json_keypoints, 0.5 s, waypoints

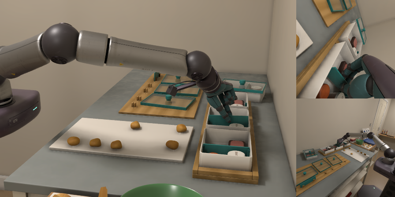R 780 108 913, 49 5 -87, -3 100 4, 0, tips 15 40 124, 24 54 125, 7 54 125, -10 43 56, -22 41 51. Base. Camera 800 -1045 1322, -21 93 -30, 97 22 0
{"arm": {"points": [721.2, 102.2, 1017.2, 780.6, 98.2, 912.5, 779.9, 118.2, 913.3], "thumb": [14.6, 40.5, 124.1], "index": [23.9, 54.0, 125.0], "middle": [6.7, 54.3, 124.7], "ring": [-9.9, 42.8, 56.4], "little": [-21.7, 41.5, 50.7]}, "base": [0.0, 0.0, 0.000]}

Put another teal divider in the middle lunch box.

{"arm": {"points": [720.7, 101.9, 1003.8, 780.8, 98.2, 899.5, 780.1, 118.2, 900.3], "thumb": [15.9, 52.4, 119.9], "index": [22.6, 48.6, 123.0], "middle": [6.0, 48.3, 122.0], "ring": [-10.2, 42.2, 56.2], "little": [-21.0, 40.7, 51.2]}, "base": [0.0, 0.2, 0.000]}
